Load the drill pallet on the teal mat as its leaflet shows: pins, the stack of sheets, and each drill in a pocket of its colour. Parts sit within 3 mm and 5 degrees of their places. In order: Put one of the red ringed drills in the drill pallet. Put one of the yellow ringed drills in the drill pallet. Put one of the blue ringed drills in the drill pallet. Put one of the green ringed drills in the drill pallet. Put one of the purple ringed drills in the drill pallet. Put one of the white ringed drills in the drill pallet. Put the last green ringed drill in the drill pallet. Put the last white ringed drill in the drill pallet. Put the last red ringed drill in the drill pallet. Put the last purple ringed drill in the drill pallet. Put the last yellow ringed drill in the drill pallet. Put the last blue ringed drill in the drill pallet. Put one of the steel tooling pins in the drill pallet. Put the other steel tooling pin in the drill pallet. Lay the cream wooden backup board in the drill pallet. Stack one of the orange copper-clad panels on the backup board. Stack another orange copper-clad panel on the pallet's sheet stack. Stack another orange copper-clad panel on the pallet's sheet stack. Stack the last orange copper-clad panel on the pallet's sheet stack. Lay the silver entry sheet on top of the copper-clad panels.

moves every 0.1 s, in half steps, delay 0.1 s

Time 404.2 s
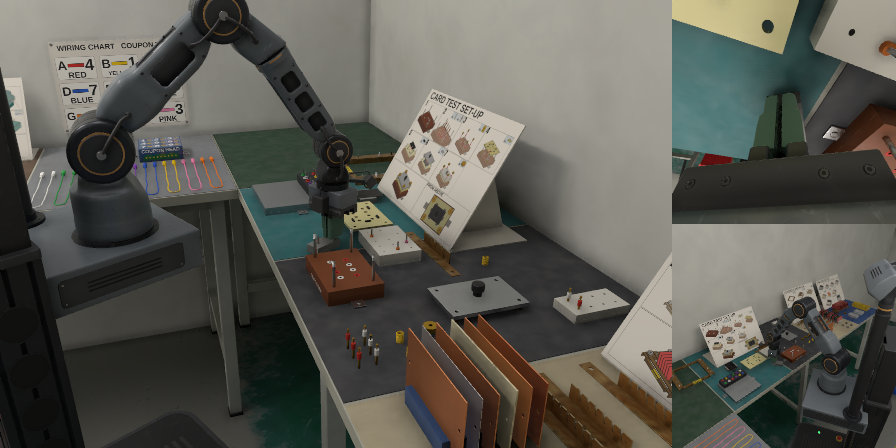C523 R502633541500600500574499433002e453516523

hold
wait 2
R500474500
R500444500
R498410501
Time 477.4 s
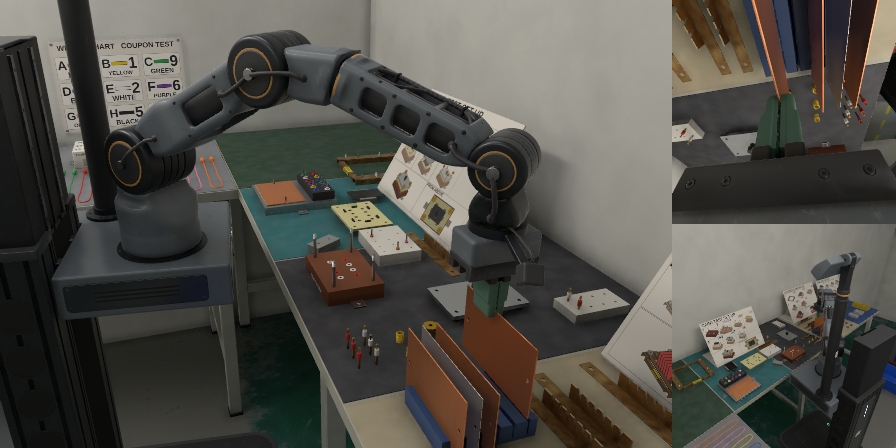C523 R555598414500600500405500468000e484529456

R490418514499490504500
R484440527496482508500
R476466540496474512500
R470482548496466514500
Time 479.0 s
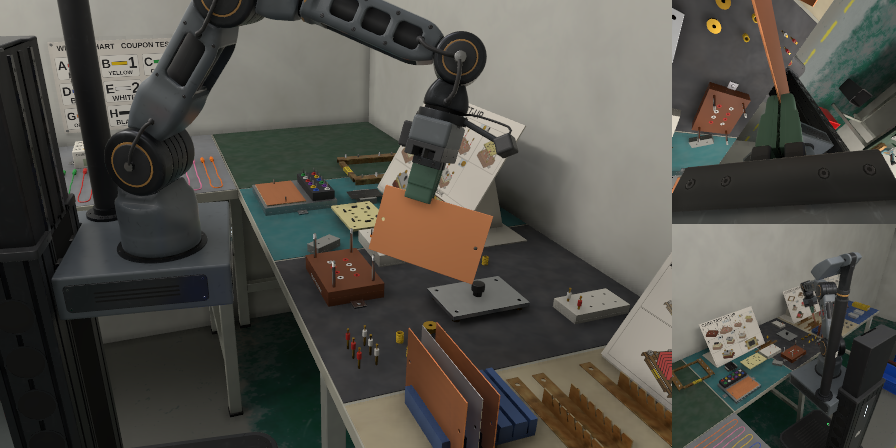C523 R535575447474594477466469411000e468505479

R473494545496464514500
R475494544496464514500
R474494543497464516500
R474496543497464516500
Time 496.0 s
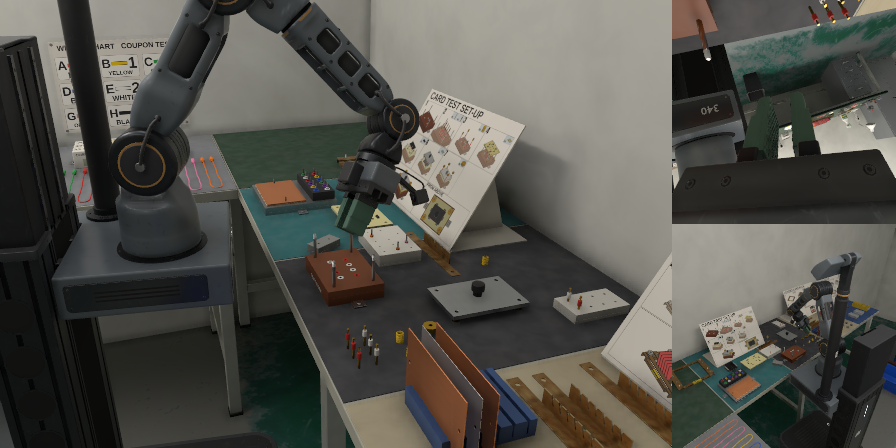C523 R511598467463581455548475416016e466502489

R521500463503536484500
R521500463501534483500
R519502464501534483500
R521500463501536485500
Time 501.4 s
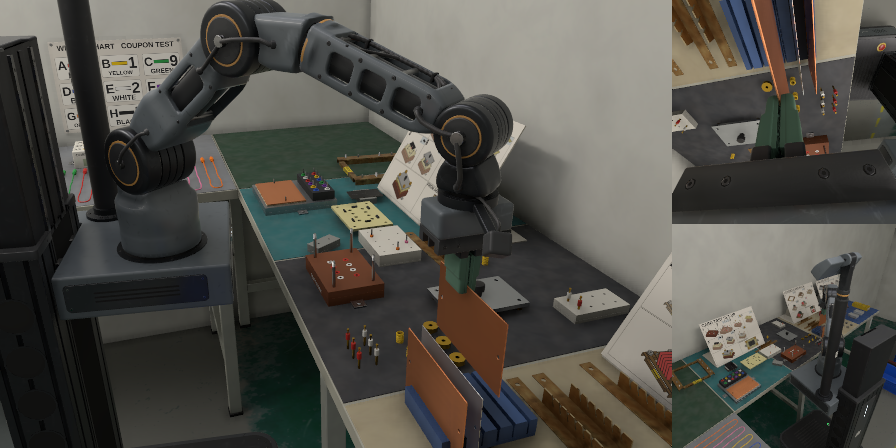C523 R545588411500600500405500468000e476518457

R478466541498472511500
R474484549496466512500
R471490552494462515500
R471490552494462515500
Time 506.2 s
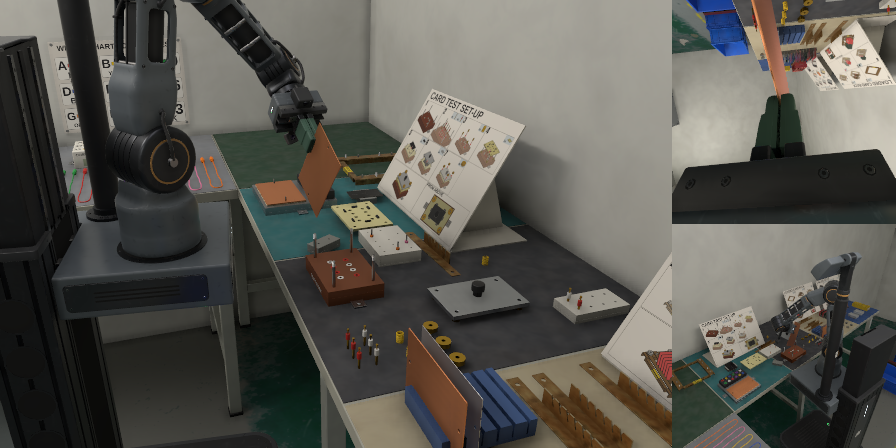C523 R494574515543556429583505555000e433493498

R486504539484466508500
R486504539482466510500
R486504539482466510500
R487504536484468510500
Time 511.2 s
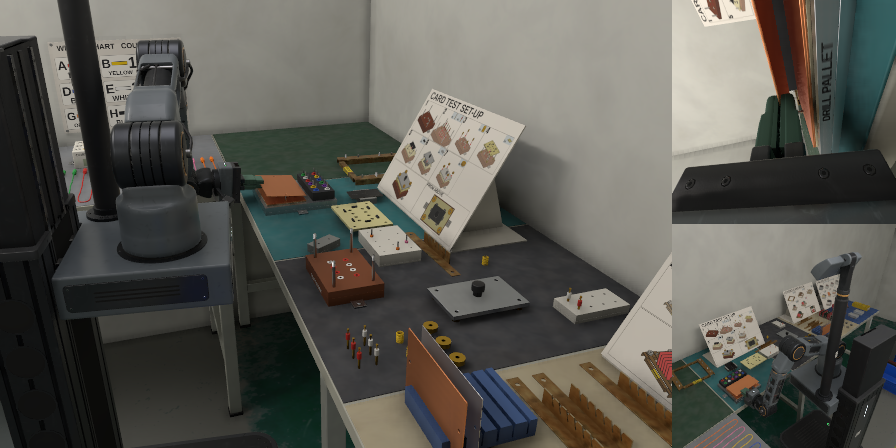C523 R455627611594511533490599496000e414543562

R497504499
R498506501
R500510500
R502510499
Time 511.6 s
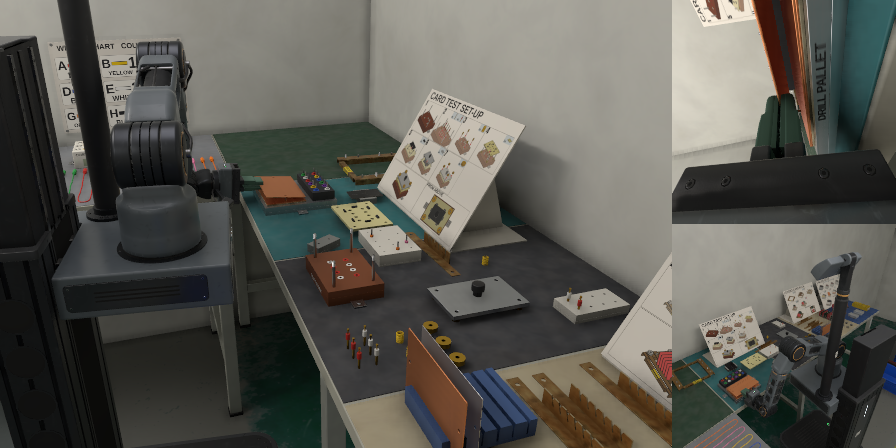C523 R455628611594511533490599496000e414544562

R502508499
hold
hold
hold
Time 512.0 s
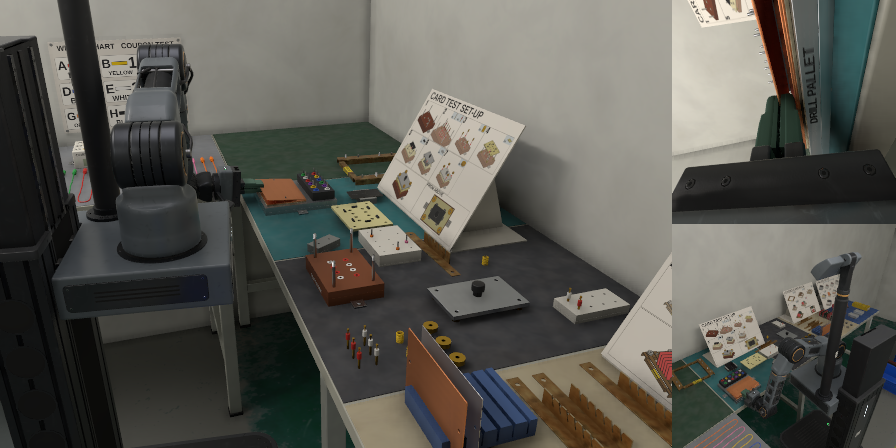C523 R455629611594511533490599496000e414545562

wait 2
R500500500500500500510
R500500500500500500507
R497500499
R497498499
R493498498
R488502496500500500500
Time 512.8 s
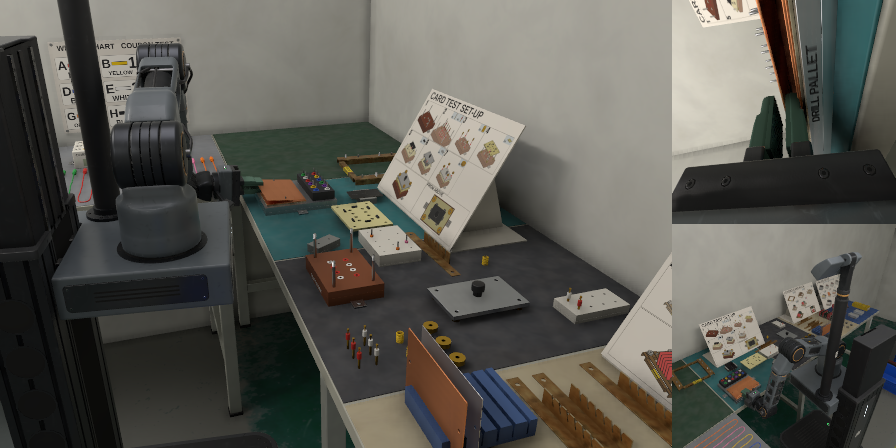C523 R455629611594511533490599496005e414545562

R484500495
R483500493
R481490494
R478466491
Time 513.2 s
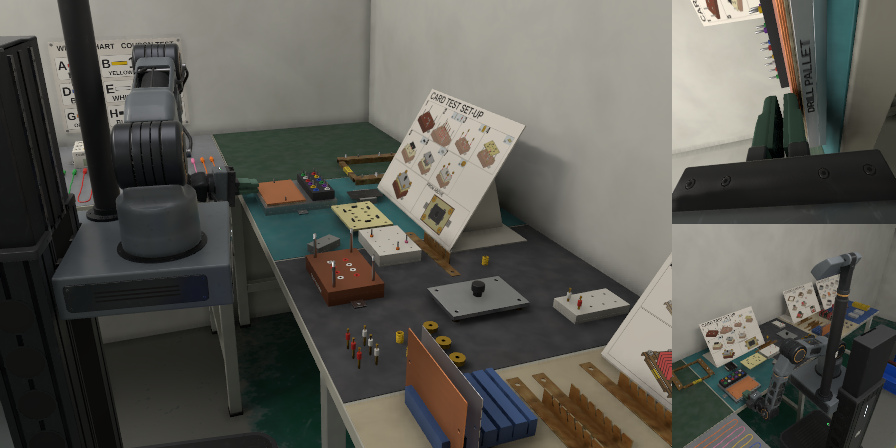C523 R451628610594511533490599496005e411544562

R478436491
R483408493
R493392492
R501388485
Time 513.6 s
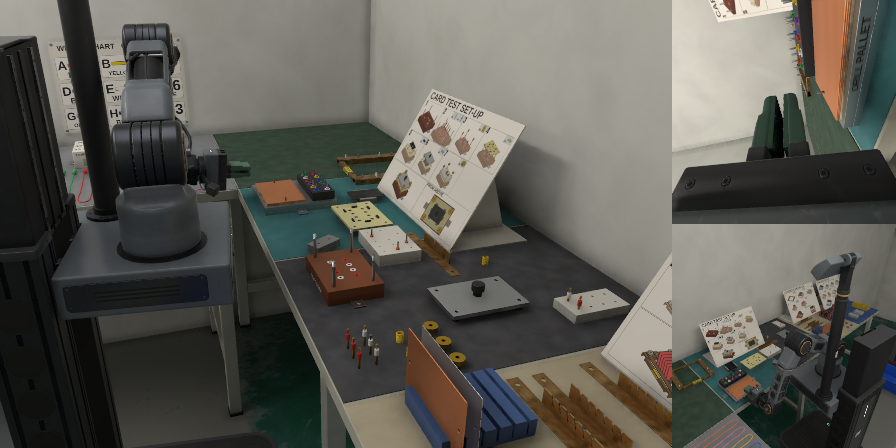C523 R448611608594511533490599496005e410530554

R509400470503506503511
R518430454511516509500
R527458438517524513500
R533480423520528516500
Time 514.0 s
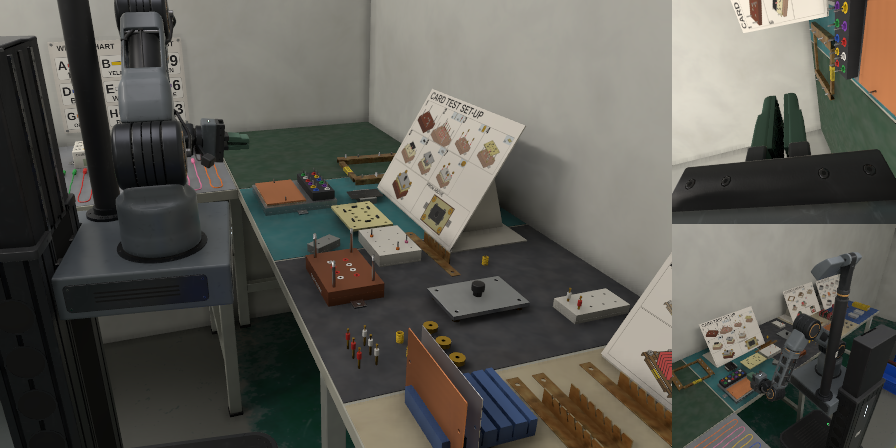C523 R451595599596514526484599504014e413515544

R537494416522530516500
R540500412522530516500
R539504415522530514500
R536502420523532511500
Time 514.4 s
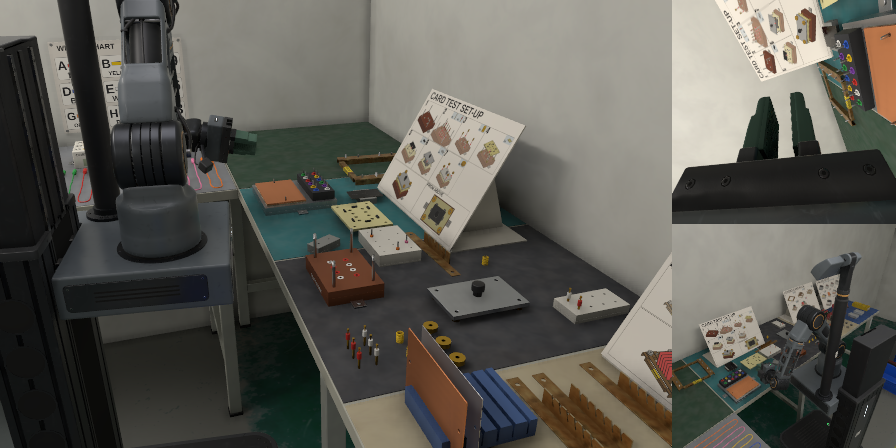C523 R458594584597522511476595521016e416510538

R532502426522534507500
R530502428521534506500
R530504428521534506500
R530502428523534507500
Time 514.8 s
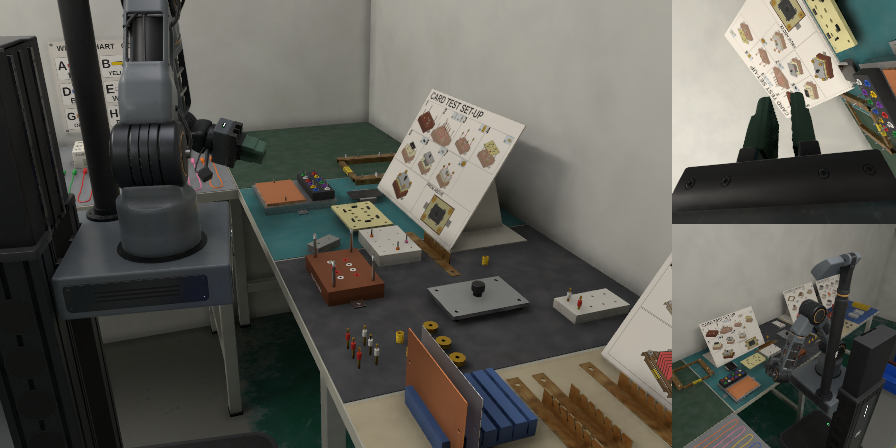C523 R465595566595528489479588543016e422505533

R529502429523534505500
R526502434520534504500
R524502439520534502500
R523500444519534500500
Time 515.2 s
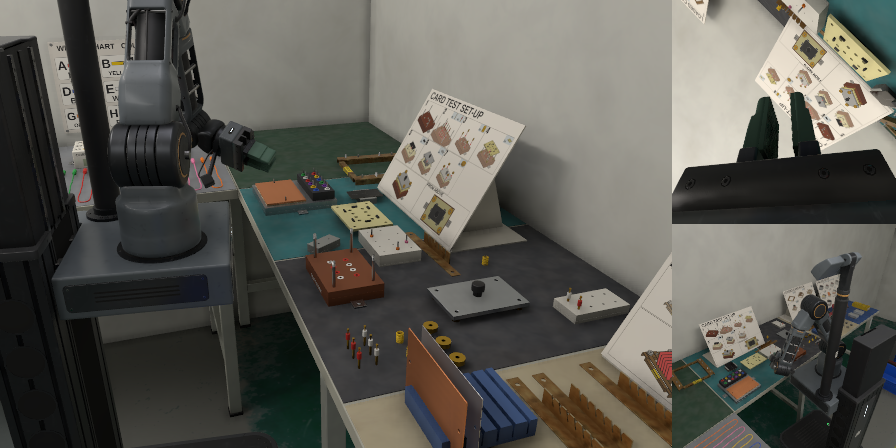C523 R470595554590533474487580559016e425503529

R521500444518534498500
R520500447518534496500
R520502447518536496500
R520502447520536497500
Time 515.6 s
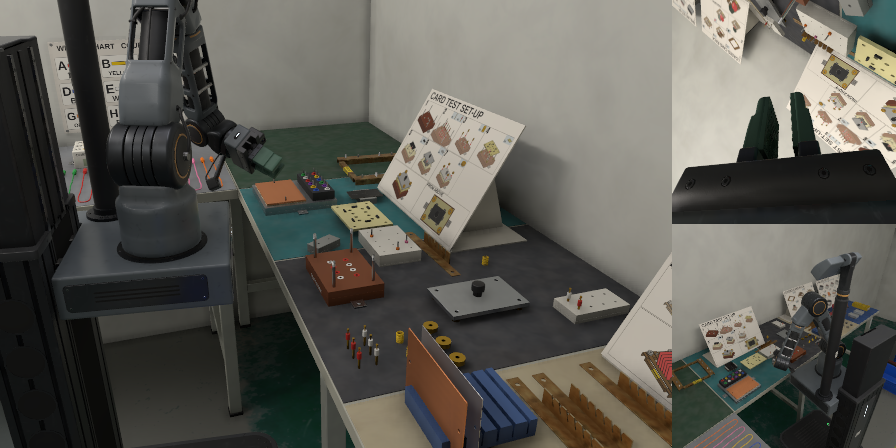C523 R475595541581537455508570571016e431501525

R521500449520534497500
R521500449518534498500
R519500449516534497500
R515502452517534494500
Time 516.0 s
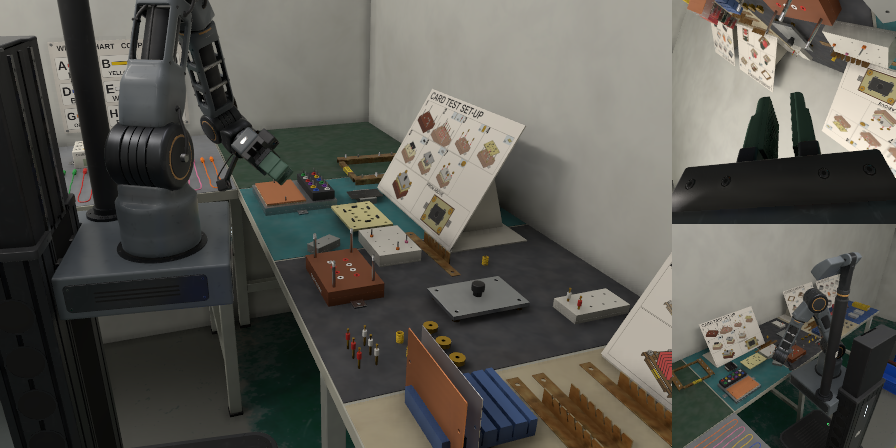C523 R479596531570543443525561576016e434499522

R515500457516536492500
R514500459514536491500
R514500461513536489500
R512500462513536489500
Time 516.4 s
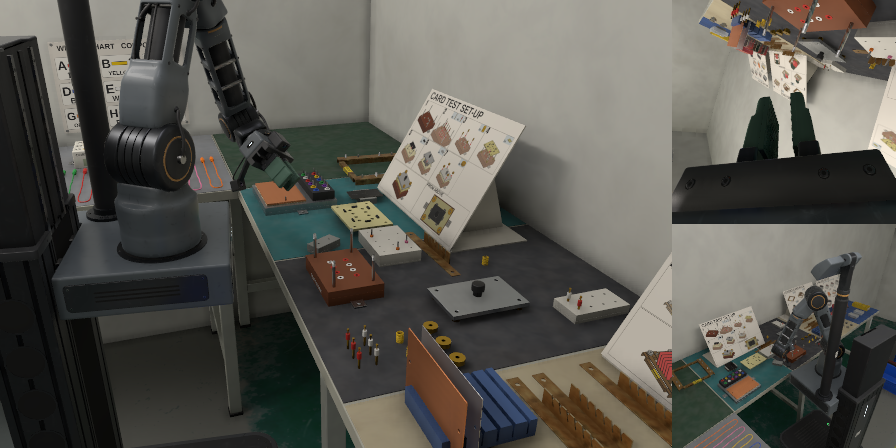C523 R483596521555546430550549572016e439498518

R512500462514536491500
R512502462514536491500
R512502462513534489500
R512500462513536489500
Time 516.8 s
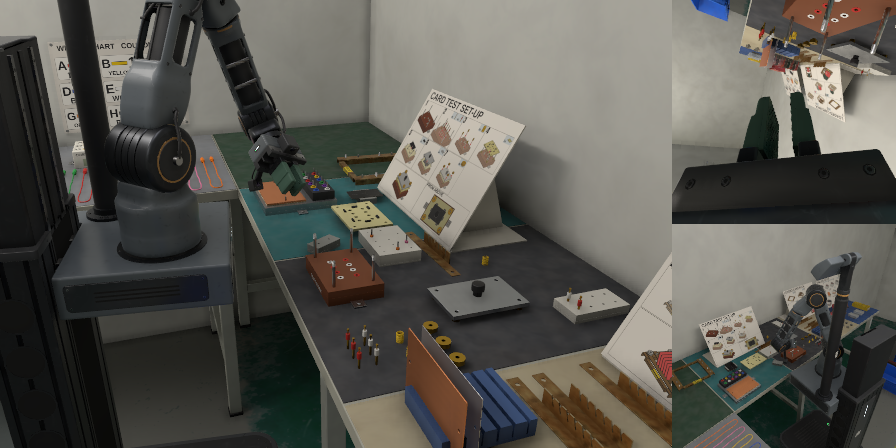C523 R485596514541550424568539562016e442498516

R512500462514536491500
R512500462514536491500
R513502464511534490500
R513502464511534490500
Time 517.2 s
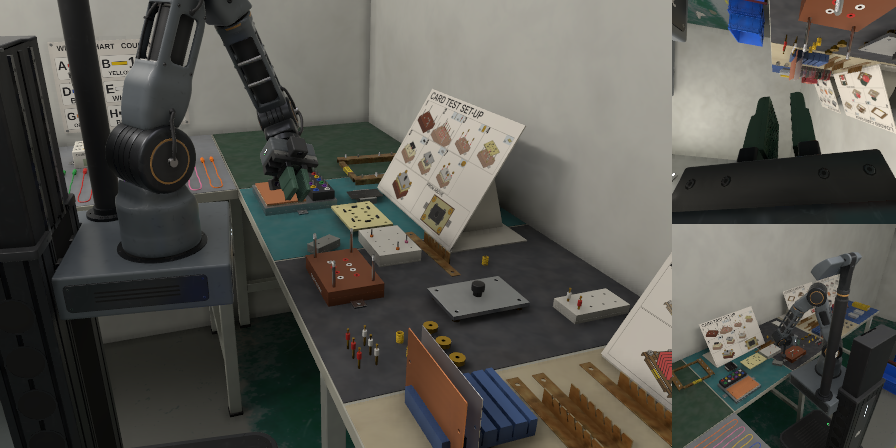C523 R488596505522556420586527543016e446497510

R511502465511536488500
R511500465510536486500
R512500466508536487500
R514500468506534487500
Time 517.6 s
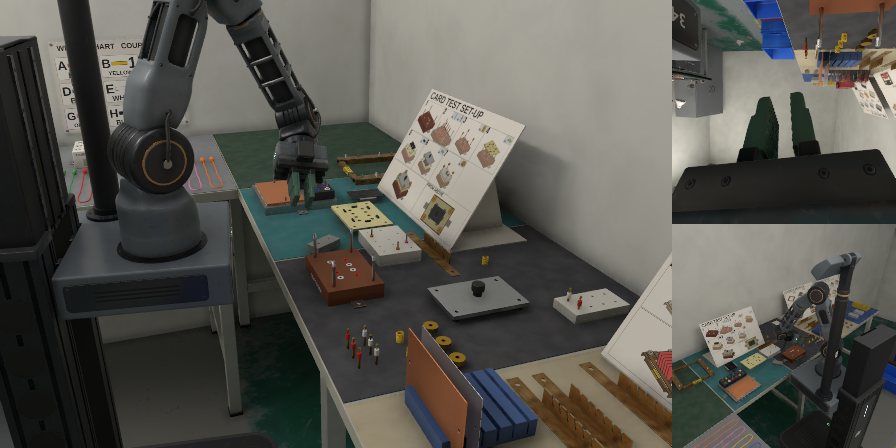C523 R490597498506561421597516520016e449497507

R512500466506536485500
R512500466506536485500
R512500466507536485500
R512502468507536485500
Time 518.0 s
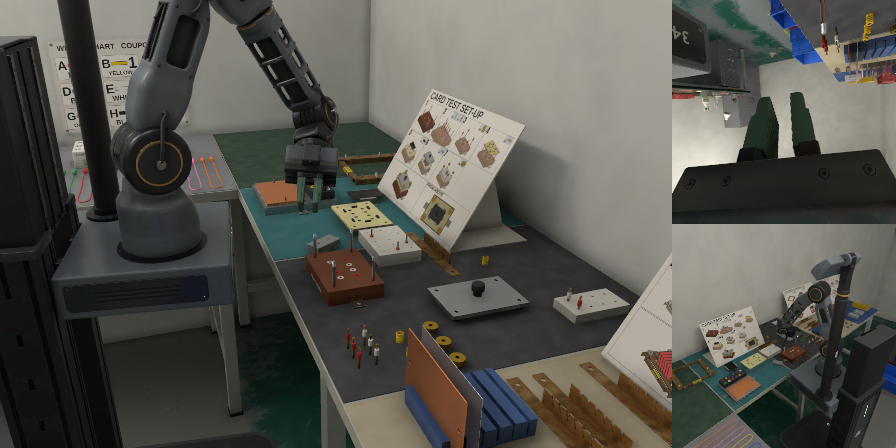C523 R493597491492565424600506495016e451497503

R514500466507536485500
R514500468506536487500
R510500473505530490500
hold
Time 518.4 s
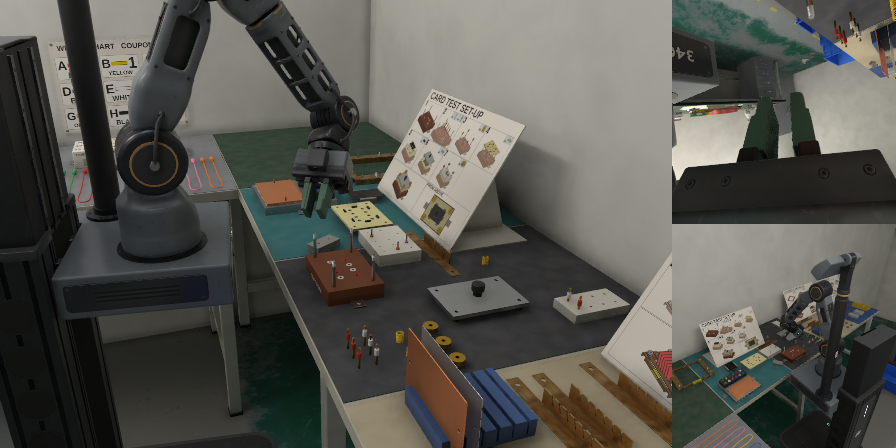C523 R495597485481569430596498472016e453497500

R501500497
hold
hold
R506500485502514493500
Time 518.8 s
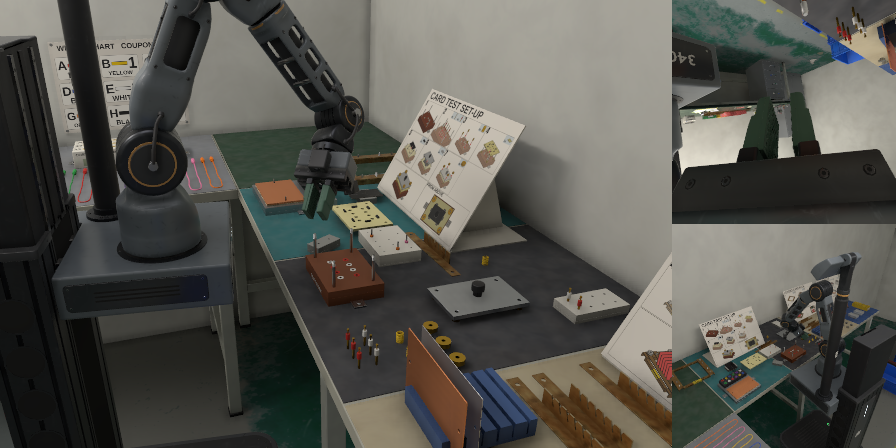C523 R496597484480570431595497469016e454498499

R510502473506530487500
R514502466507538485500
R514502468506536485500
R516500467504536486500
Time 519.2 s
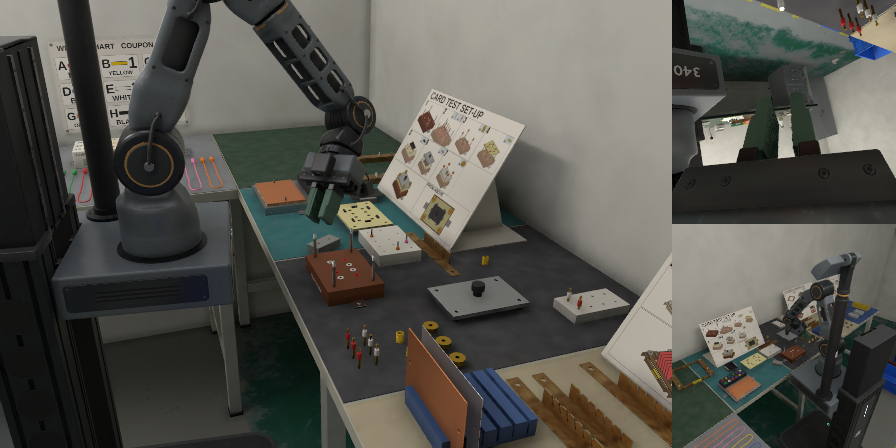C523 R498597478471575440584490447016e456498495

R517500464501536485500
R517500463501536485500
R515500463501536485500
R517500464501536485500
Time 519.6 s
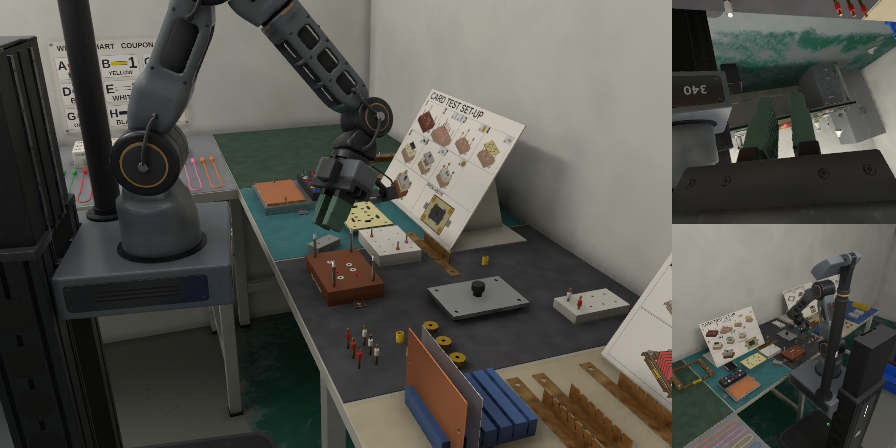C523 R502597470465579450566482427016e458499491

R517502464501536485500
R517500464501536485500
R517500464501536485500
R517502464501536485500
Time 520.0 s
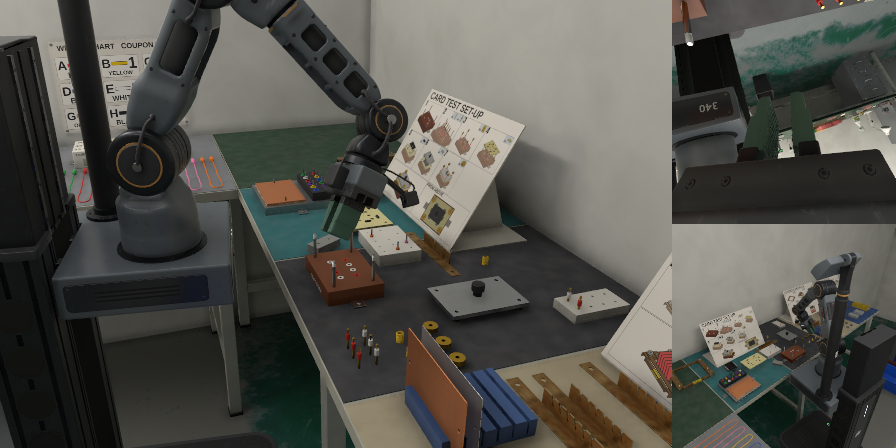C523 R505597464462583459545478414016e460499488

R519502464501536485500
R519500464499536484500
R519500462499536485500
R521500461499536485500
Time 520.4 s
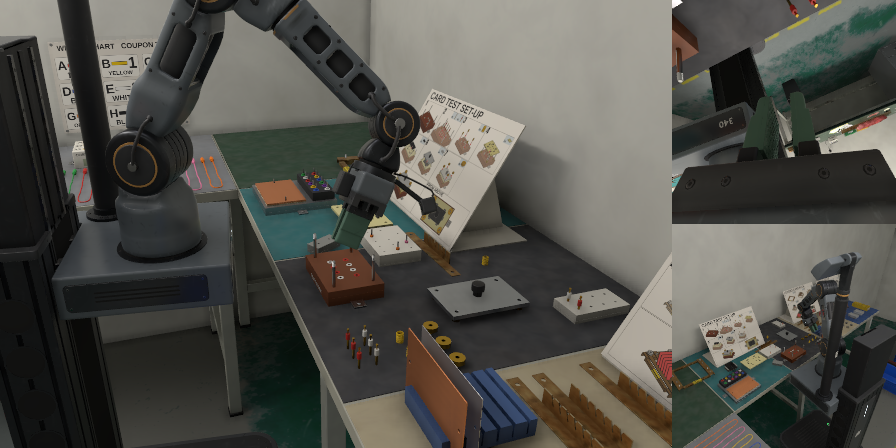C523 R509598455462588471514474404016e463501482

R522500459499536485500
R522500459499536484500
R521502457499536484500
R521502457499536485500
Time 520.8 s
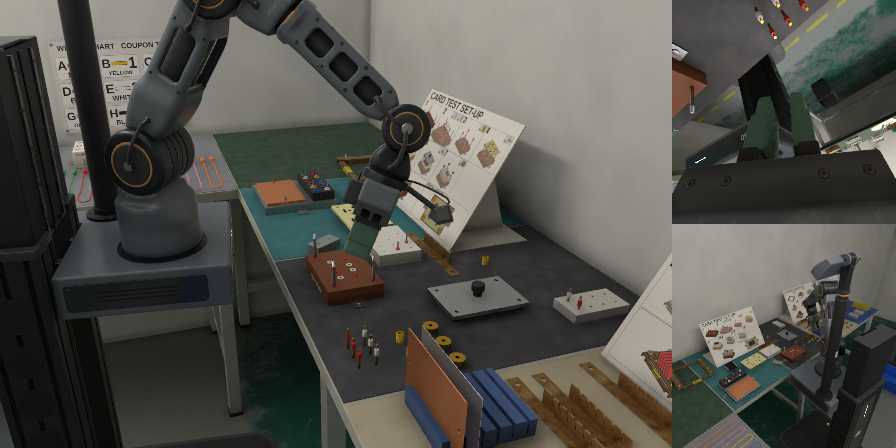C523 R514598446466592480486474404016e465503477

R523500456499536485500
R524500458499536485500
R524500458499536484500
R523500456499536485500
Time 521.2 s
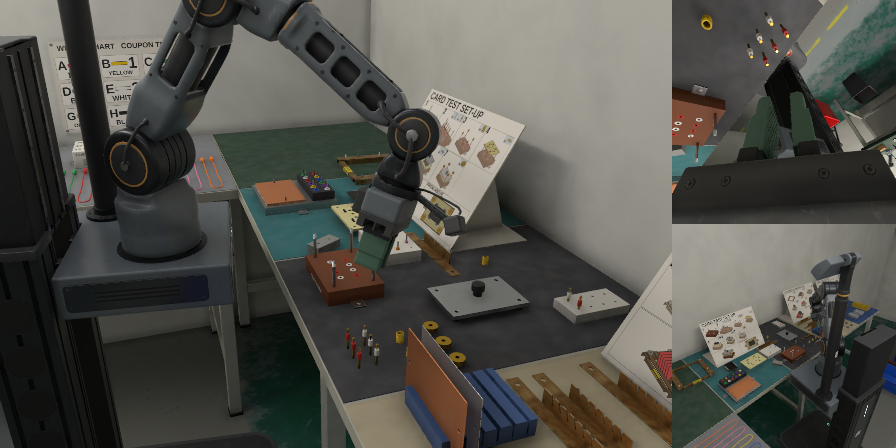C523 R519598437472595488459477412016e467505472

R523500456499536485500
R524502454499536485500
R526500451499536484500
R526500451499536484500
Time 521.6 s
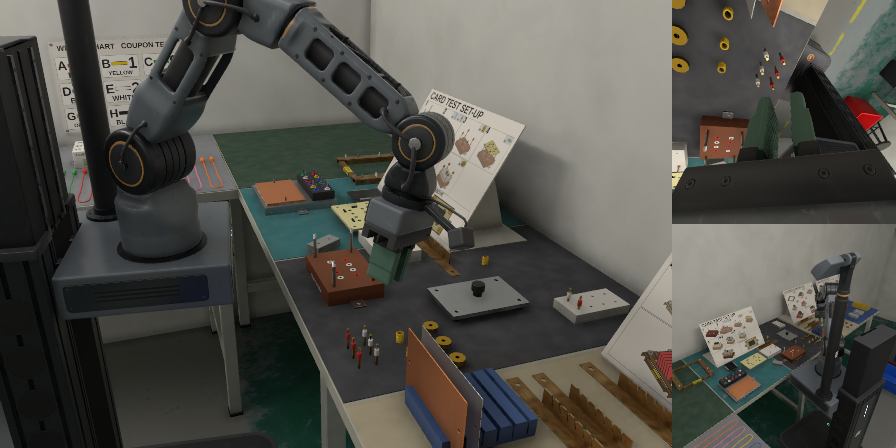C523 R523598429478597494438481424016e468507468

R526500451501536485500
R526500451501536485500
R527500449501536483500
R526502451499536484500
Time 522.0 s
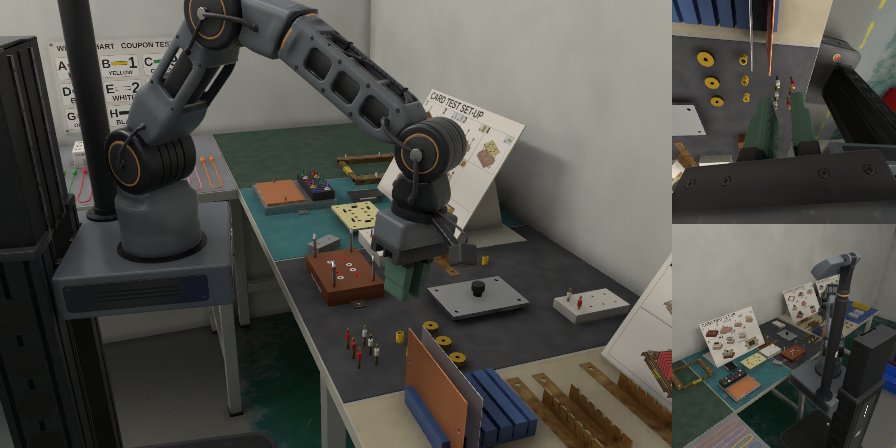C523 R529598417490599499416491446016e470512460

R525508456499536485500
R523516463500530487500
R517526469501524489500
R509536478500514494500
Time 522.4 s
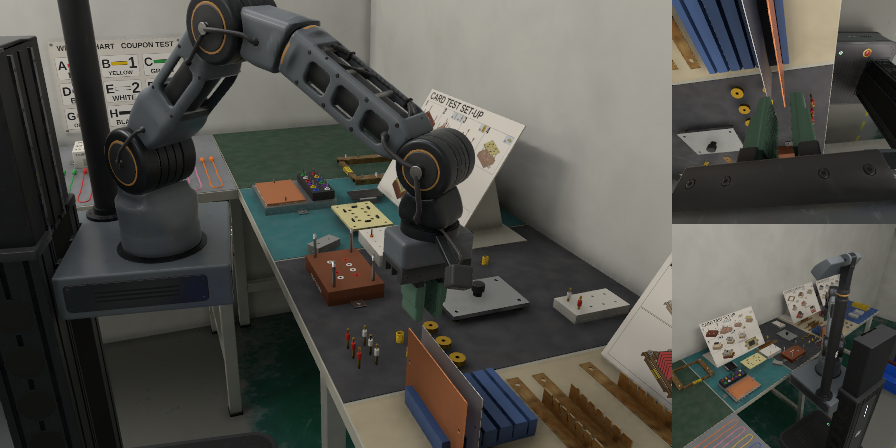C523 R534601410498600500407498464016e472515456

R506538487
R502528495
hold
hold
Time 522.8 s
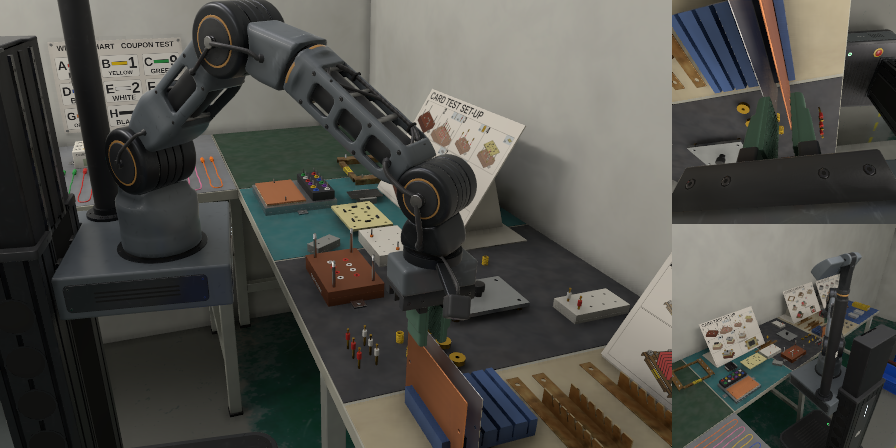C523 R535607407500600500405500468016e474519453

hold
R501516502
R501532502
R500538500
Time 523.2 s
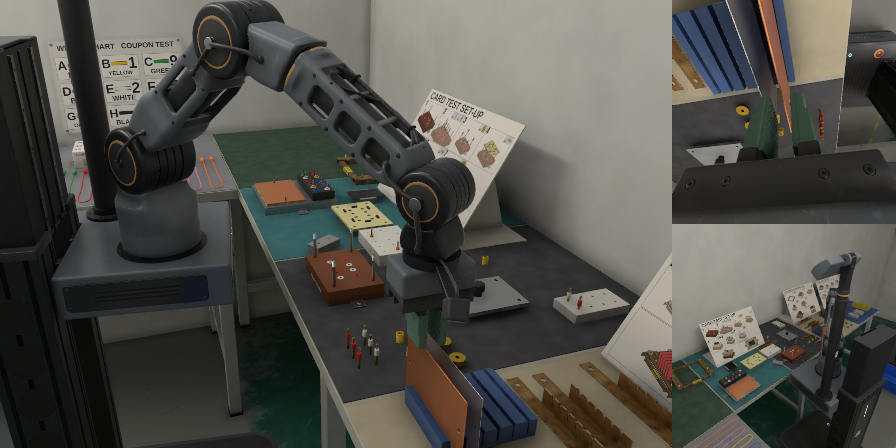C523 R535609408500600500405500468016e474519453

R500530500
R500518500
hold
hold
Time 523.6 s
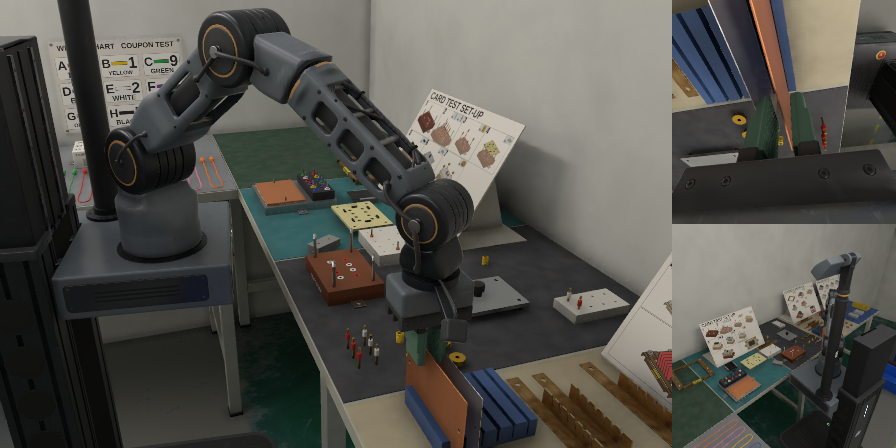C523 R535614408500600500405500468016e476522452

R500500500500500500484
hold
hold
hold
hold
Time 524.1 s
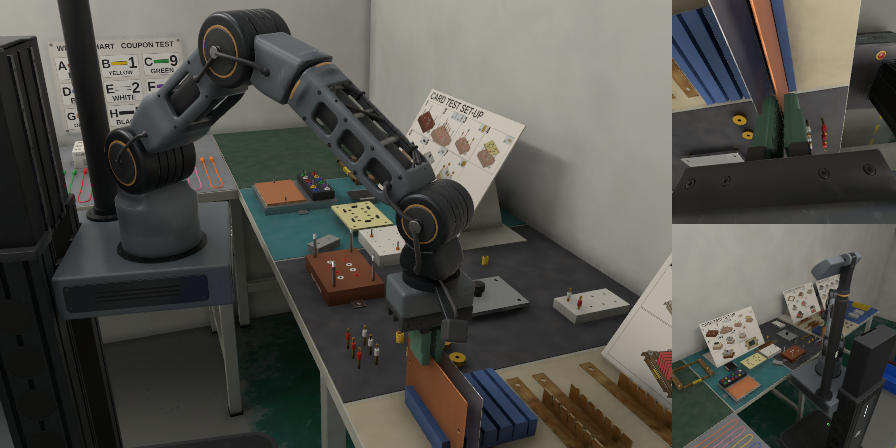C523 R535614408500600500405500468001e476522452

hold
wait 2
R500470500
R500440500
R498414501
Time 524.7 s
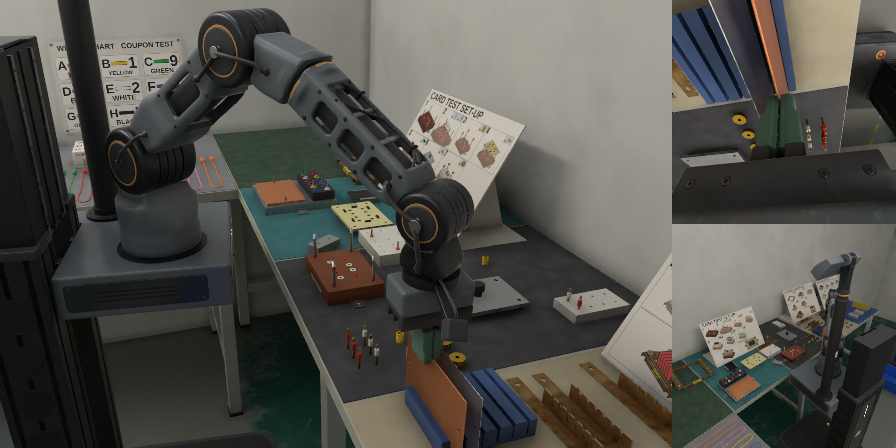C523 R535611407500600500405500468000e474520453

R498404501
R500396500
R499400503500498500500
R494416513499492503500
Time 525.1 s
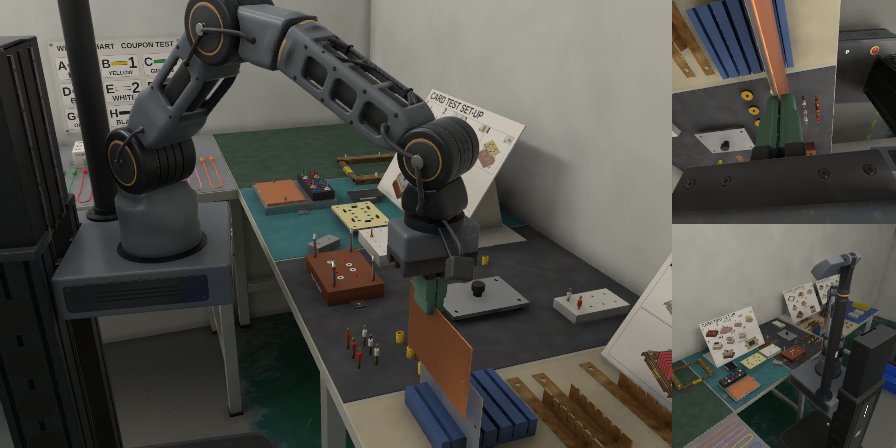C523 R535591408500600500405500468000e470513457

R488436527498482505500
R480456541495472510500
R476472548494466513500
R475480551494464513500
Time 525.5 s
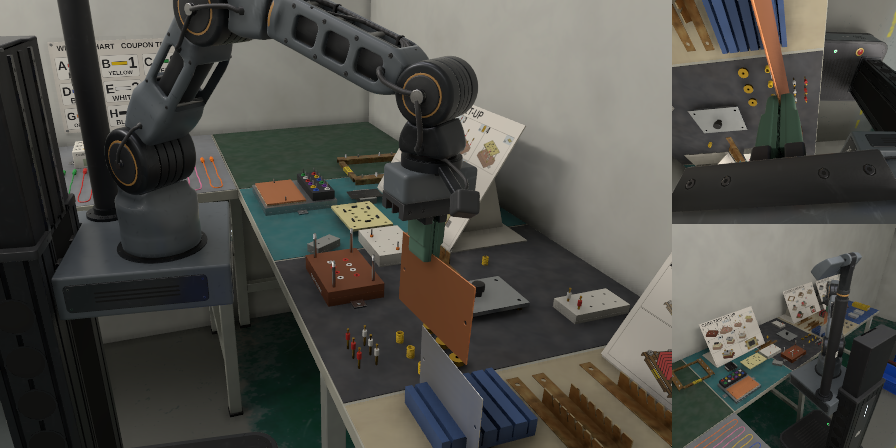C523 R532579412497600498410496457000e466509461

R476482553495464510500
R474482553496464512500
R474482553494462513500
R475482551494462513500
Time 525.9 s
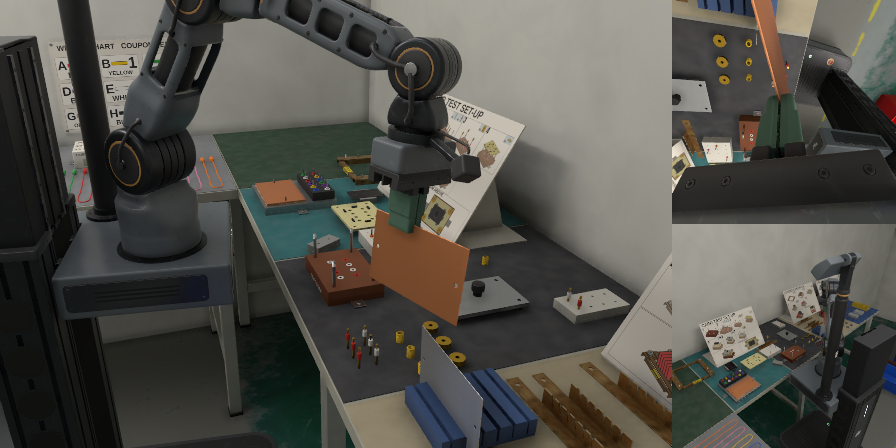C523 R526574425489599491427485433000e460502471

R477484550494464513500
R476486548496464512500
R478486548496464512500
R478488546495464510500
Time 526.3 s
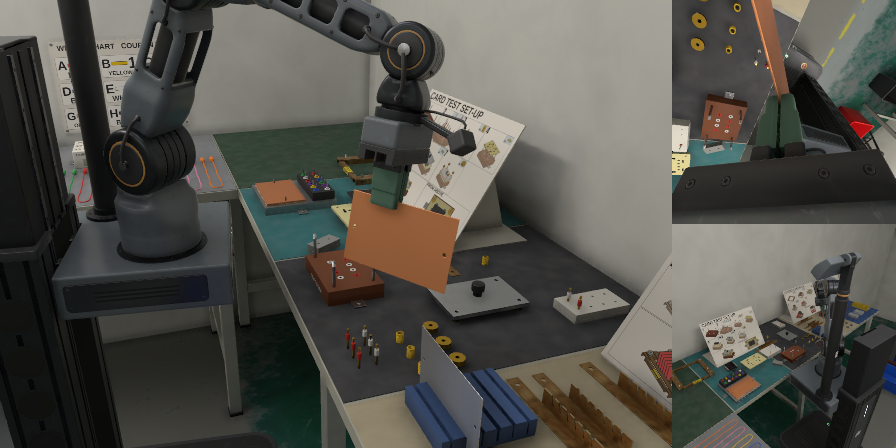C523 R522572434484597484446478419000e456499476

R479488545495462510500
R479490545496462512500
R479488545494464513500
R479490545494464513500
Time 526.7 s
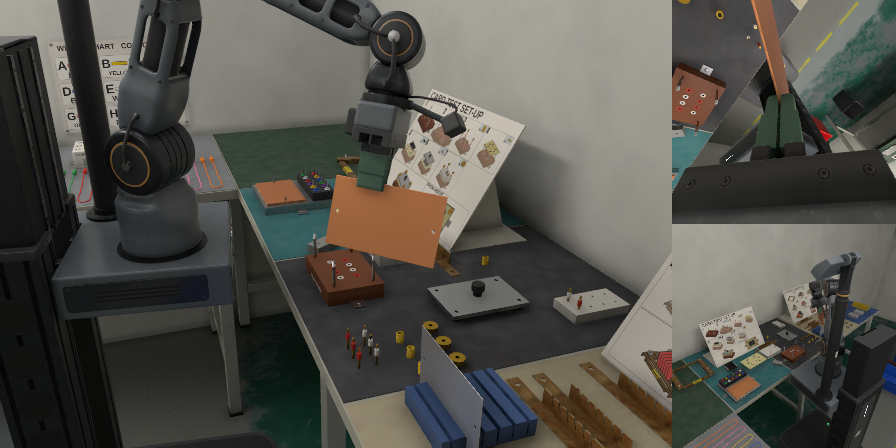C523 R517569443482595475472471408000e450496481

R479488545495464510500
R479490545495464510500
R479490543493464511500
R481492543494464513500
